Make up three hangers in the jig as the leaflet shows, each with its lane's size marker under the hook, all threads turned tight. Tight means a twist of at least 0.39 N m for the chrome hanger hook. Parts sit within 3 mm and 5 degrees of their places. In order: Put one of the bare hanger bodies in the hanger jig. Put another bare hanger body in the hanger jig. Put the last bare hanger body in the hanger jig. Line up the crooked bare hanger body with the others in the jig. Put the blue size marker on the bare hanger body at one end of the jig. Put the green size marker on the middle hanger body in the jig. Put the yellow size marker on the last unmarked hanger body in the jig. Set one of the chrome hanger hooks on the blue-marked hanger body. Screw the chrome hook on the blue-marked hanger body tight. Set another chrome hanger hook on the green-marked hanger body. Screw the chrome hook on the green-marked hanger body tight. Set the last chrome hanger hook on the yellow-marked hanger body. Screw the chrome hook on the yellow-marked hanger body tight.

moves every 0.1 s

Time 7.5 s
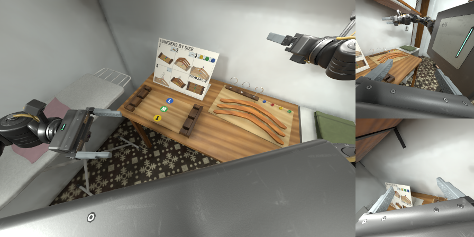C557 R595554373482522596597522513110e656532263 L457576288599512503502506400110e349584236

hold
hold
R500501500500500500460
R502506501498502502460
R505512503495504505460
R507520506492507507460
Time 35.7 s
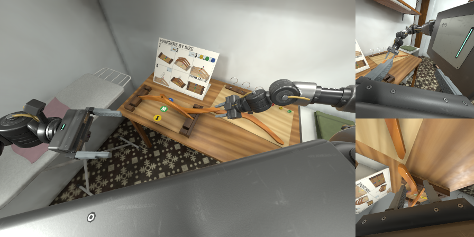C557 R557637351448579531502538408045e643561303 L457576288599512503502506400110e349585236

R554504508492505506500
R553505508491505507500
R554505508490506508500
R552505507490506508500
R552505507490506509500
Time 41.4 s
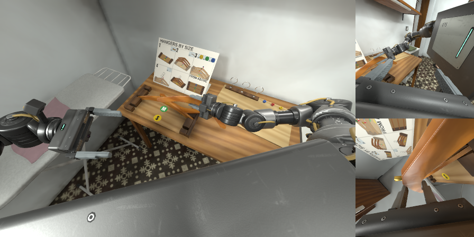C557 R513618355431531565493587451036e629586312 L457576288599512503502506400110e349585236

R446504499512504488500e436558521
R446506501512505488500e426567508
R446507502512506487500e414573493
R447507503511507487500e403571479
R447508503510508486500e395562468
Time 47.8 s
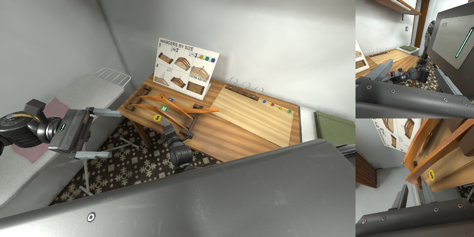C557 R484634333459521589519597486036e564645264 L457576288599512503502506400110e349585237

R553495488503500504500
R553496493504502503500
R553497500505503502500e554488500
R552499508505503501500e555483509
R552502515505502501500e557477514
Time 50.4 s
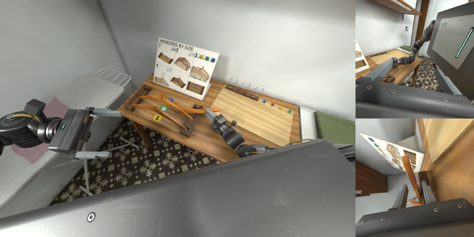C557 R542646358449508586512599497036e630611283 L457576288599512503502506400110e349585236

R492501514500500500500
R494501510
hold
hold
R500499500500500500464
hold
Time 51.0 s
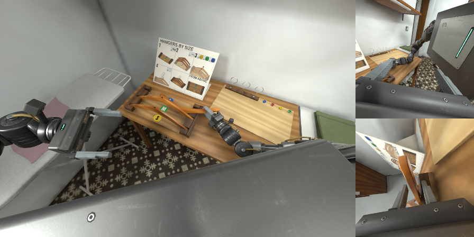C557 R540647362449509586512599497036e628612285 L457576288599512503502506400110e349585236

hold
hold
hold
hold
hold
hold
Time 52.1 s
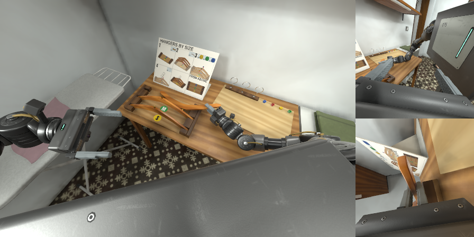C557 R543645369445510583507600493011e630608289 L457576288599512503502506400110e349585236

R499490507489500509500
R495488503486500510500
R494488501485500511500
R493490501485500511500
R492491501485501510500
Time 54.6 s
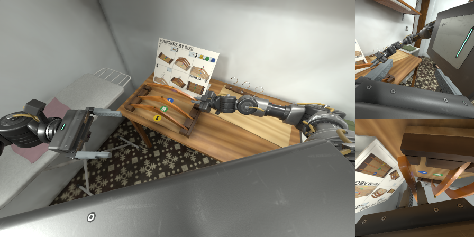C557 R521638373431549553459534415011e627593310 L457576288599512503502506400110e349585236

R486501502484500508500
R486501503484500508500
R486501503485501508500
R487501502487501507500
R491500501491500505500
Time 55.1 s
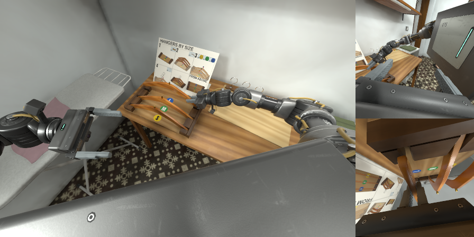C557 R514639375424552540456504410011e621593316 L457576288599512503502506400110e349585236

R495500501494500503500
R497499500
hold
hold
hold
R500501500500500501500
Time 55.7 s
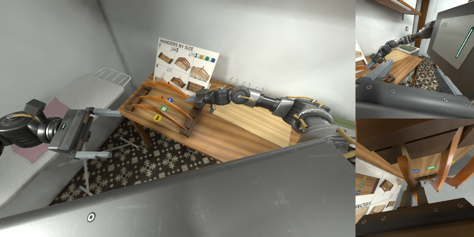C557 R513639375424552538456500410011e620593317 L457576288599512503502506400110e349585236

R501503500
R501505500
R500506499
R500505499
R500505500
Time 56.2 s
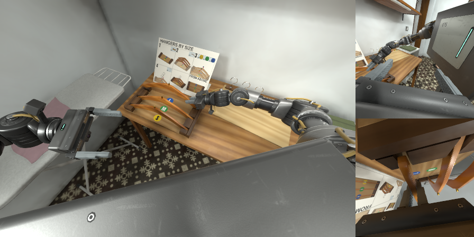C557 R513642375423552538456500410011e619595316 L457576288599512503502506400110e349585236

R500505500501500501500
R500506500
R500506500
R500505500
R500505500
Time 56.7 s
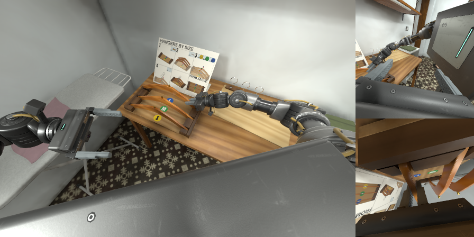C557 R513645375423552538456500410011e619597315 L457576288599512503502506400110e349585236

R500505499
R502505499500500500500
R503505499
R502504499499500499500
R501504499499500497500
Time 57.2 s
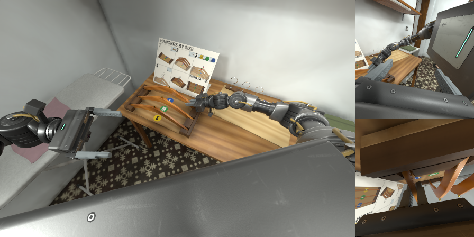C557 R514648375424553537456500410011e618597315 L457576288599512503502506400110e349585236

R500505500498500496500
R499506500498500497500
hold
R500500500
R500500500
hold
R500500500500500500522
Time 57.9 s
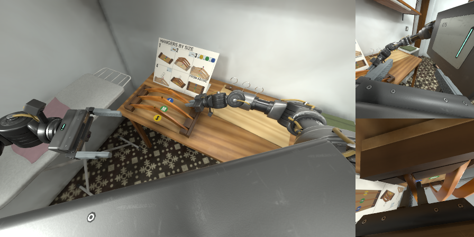C557 R513650375426557536456500410011e617597317 L457576288599512503502506400110e349585236

hold
hold
hold
hold
hold
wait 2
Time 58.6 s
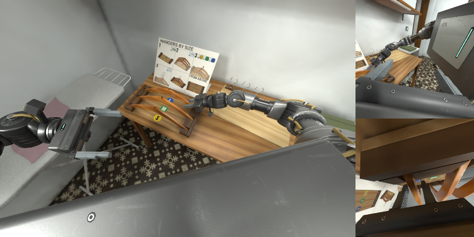C557 R513650375426557536456500410033e617597317 L457576288599512503502506400110e349585236

R504491498
R509482495
R515473493500500499500
R519470492500499498500
R523476494501498495500
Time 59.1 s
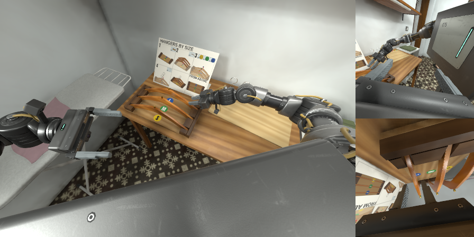C557 R520638372427558536456501410033e623590316 L457576288599512503502506400110e349585236

R527487497502496492500e517475498
R532496500503493488500
R535502502504492485500
R537504502504492484500
R539505502504491484500
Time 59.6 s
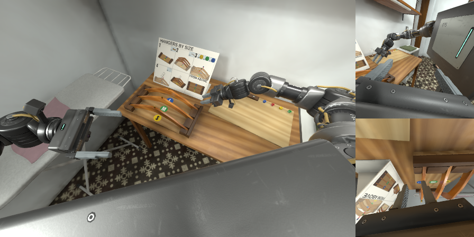C557 R538637372439572532470517406033e630579314 L457576288599512503502506400110e349585236

R539505502503491484500
R538505503503491483500
R538504504504492483500
R540505504504492483500
R541505503503491483500
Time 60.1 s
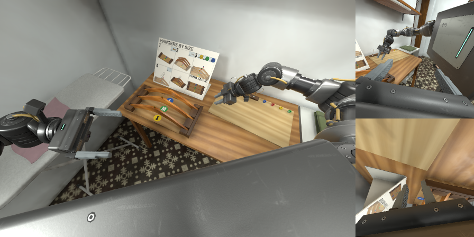C557 R559640374458586529493529405033e634572314 L457576288599512503502506400110e349585236

R541505504504491483500
R541505504504492484500
R542505505504492484500
R542505505503491483500
R543505505503491483500e503490499
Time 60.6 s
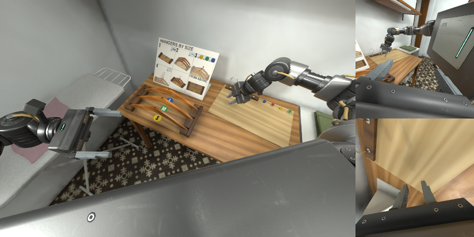C557 R582643377481593530519534408033e636567312 L457576288599512503502506400110e349585236

R543505506504492483500
R542505506504492484500
R543505505503491483500
R543504505503492483500
R541504505503492483500
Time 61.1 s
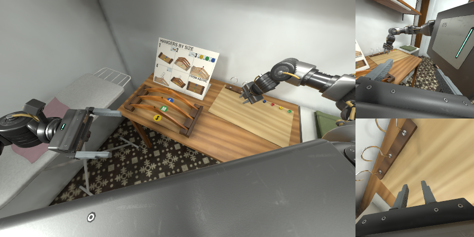C557 R605645380504593535543530415033e638564310 L457576288599512503502506400110e349584236

R540504505503492483500
R540503505504492483500
R541502505504492483500
R540502505503492484500
R539502505503492484500
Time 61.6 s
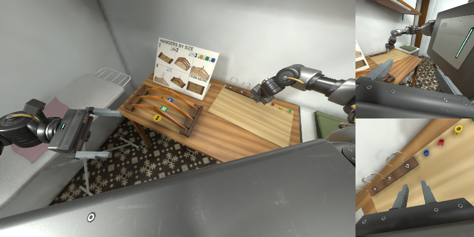C557 R626647383526587543563519425033e641564306 L457576288599512503502506400110e349584236

R539502505504491483500
R539502505504492483500
R537501505504492484500
R533501504503493485500
R525501503502495489500
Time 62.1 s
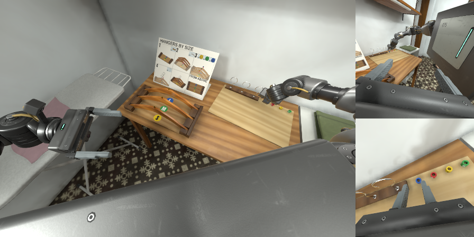C557 R645648386542574552576502435033e644564301 L457576288599512503502506400110e348584237

R516500502502497493500
R508500501
R502500500501499499500
hold
hold
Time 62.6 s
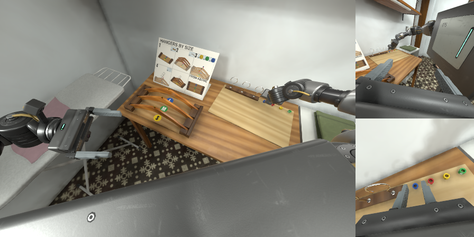C557 R648648386544571555578500437033e645564299 L457576288599512503502506400110e349584236

hold
hold
R499500501
hold
R499500501
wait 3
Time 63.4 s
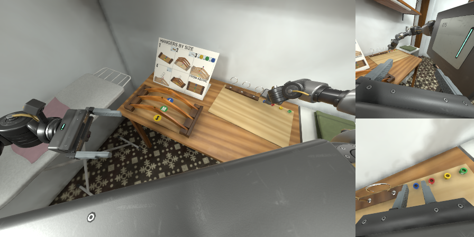C557 R648648386544571555578500437033e645565299 L457576288599512503502506400110e349584236

R501506502500500500492
R503512505
R504517506
R505517506
R504515505e494505508
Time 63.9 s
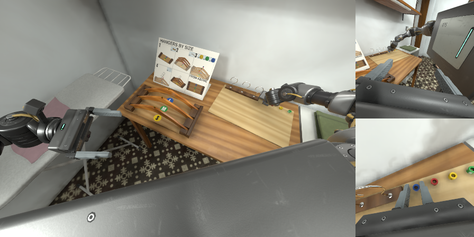C557 R650655389544571555578500437025e643568302 L457576288599512503502506400110e349585236

R503511503
R501505502
hold
hold
R501500500500500500474
hold
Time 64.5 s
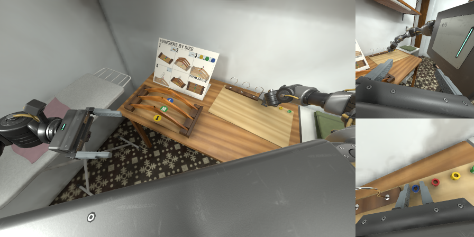C557 R651658390544571555578500437025e641569304 L457576288599512503502506400110e349585236

R500500500
hold
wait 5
R500499499
hold
hold
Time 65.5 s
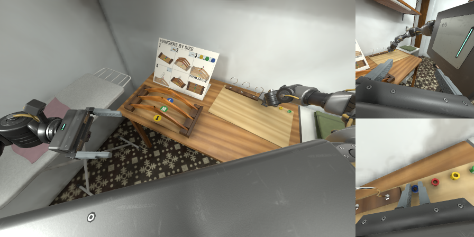C557 R651658390544571555578500437018e642569304 L457576288599512503502506400110e349585236

hold
R500490500
R499480500
R494475498500498500500
R487478496500496500500
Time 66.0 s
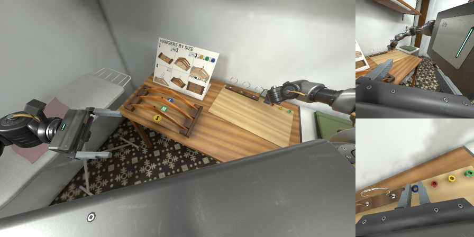C557 R649649389543571556579500439018e644566302 L457576288599512503502506400110e349585236

R476484494499494501500
R464491491499492501500
R453493490499489501500
R446493489499487501500
R444493489500486501500
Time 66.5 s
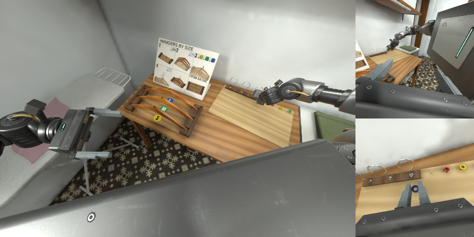C557 R626644384531572562589500455018e645563299 L457576288599512503502506400110e349585236

R442493489500485501500
R442493491499486501500
R441492494499486501500
R441492496500486501500e489503518
R442492498500486501500
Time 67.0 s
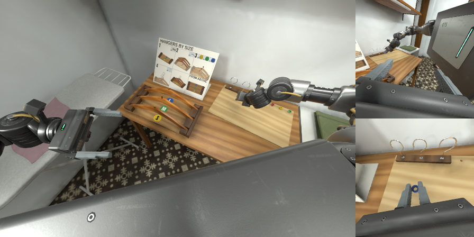C557 R595640380513573567598502479018e642565304 L457576288599512503502506400110e349585236

R441492500500486501500
R442491502501486501500
R442491505501486500500
R441491507501486500500
R442491508501487501500e472505528
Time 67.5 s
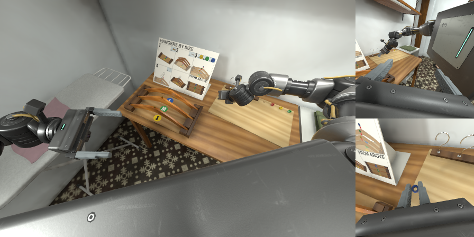C557 R564635382495572569600502505018e631569318 L457576288599512503502506400110e349585236

R442490507501487501500e470501528
R442490505501487500500
R443490504501488500500
R442490504500488500500
R442490504500488500500
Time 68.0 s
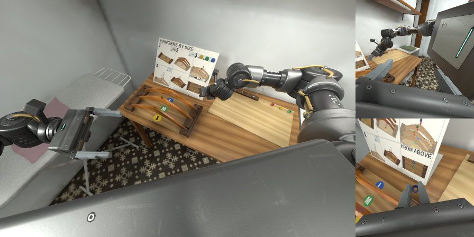C557 R533630384479571567596503528018e613570332 L457576288599512503502506400110e349585236

R442490503501489500500
R442490502501489499500
R442489501500489499500e457494521
R442490501500489499500e458492519
R446490501500489499500e461495514
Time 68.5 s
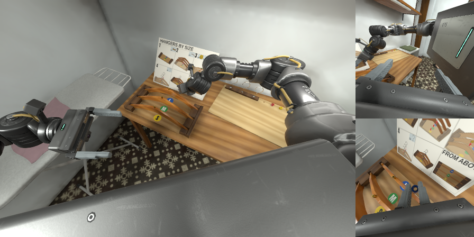C557 R502625385467571562588501547018e591569343 L457576288599512503502506400110e349585236

R451491500500490500500e465496510
R463493500500493500500e473498507
R475495499501495500500e481499504
R488497499
R497499500
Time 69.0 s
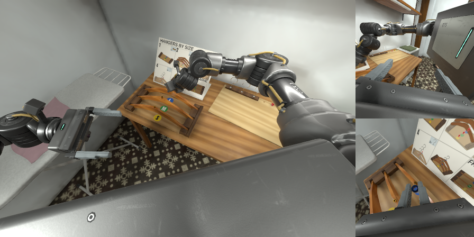C557 R488622385461571559583500555018e578567347 L457576288599512503502506400110e349584236

hold
hold
hold
R499501502
R498501504
R497501505
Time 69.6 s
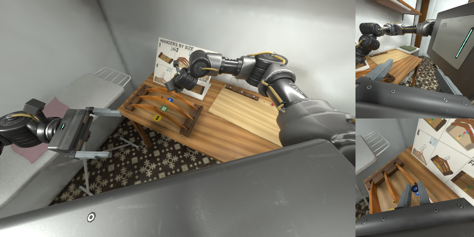C557 R487622386461571559584500555018e577568347 L457576288599512503502506400110e349584237

R497501505
R498501505
R498501505
R498502504
R498503503
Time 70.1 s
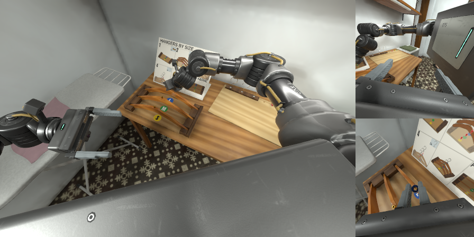C557 R486623388461571559584500555018e576568347 L457576288599512503502506400110e349584236

R498504503
R498505503
R499505502
R499505501
R500505501
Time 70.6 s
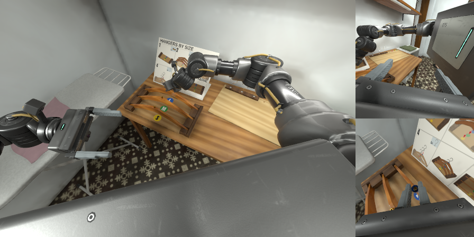C557 R485626390461571559584500555018e575570346 L457576288599512503502506400110e349584236

R500505500
R500506500
R500506500
R500505500
hold
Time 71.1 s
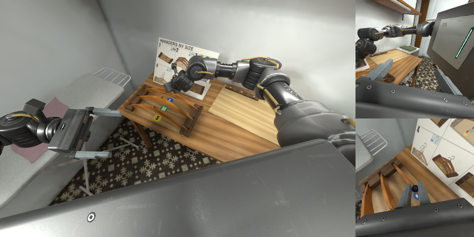C557 R485629390461571559584500555018e575572346 L457576288599512503502506400110e349584236

hold
hold
R500500499500500500516
hold
hold
hold
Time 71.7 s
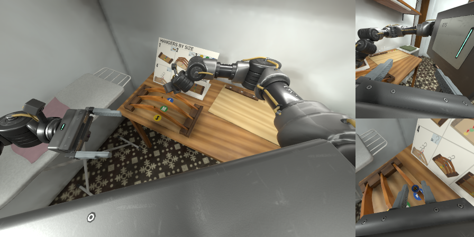C557 R485629390461571559584500555034e575572346 L457576288599512503502506400110e349584236

hold
hold
R502489498
R504479495
R507474494
R510475494500501500500
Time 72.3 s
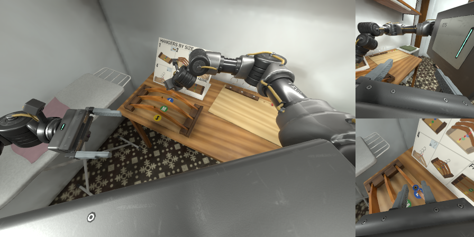C557 R487620388461571559584500555034e577568347 L457576288599512503502506400110e349584237

R517484495499503500500
R526493496499504500500
R539502496500507500500
R549506496500509501500
R555508496500510501500
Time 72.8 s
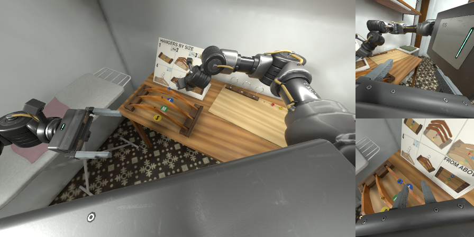C557 R506619385467571563589501545034e589565344 L457576288599512503502506400110e349584236

R558509496500510501500
R557509496500511500500
R558509496499511500500e539498480
R556508495499511501500e539497478
R558509495500512501500e540499475
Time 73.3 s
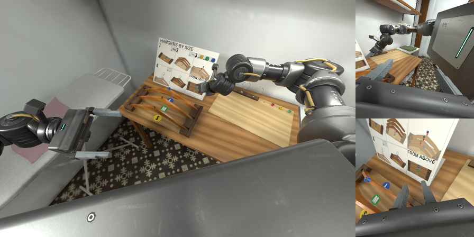C557 R537624383480571568597503526034e611566334 L457576288599512503502506400110e349584236

R559510494500512500500
R558509494500512500500
R558509494499512500500
R557509494499513499500
R557509494499513499500
